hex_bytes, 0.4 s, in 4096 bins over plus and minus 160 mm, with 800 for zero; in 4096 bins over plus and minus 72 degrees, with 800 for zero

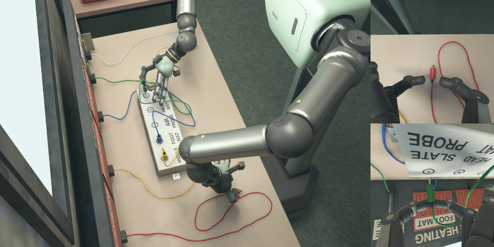R -168 1109 951, -71 55 -45, 52 -3 -85, 7, tips 0 -15 130, 23 100 132, 0 10 132, -23 99 132. L 151 1154 553, 51 84 19, 23 8 -97, 25, tips 0 22 129, 23 -103 128, 0 -20 130, -23 -103 129. Base. Camera 1225, -1 82 57, 100 1 0

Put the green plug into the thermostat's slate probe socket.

8327FA816800800800FFF8008008008008008008008008008008117F2800800800800800800CCE800800800800800800800800800800800800800800800
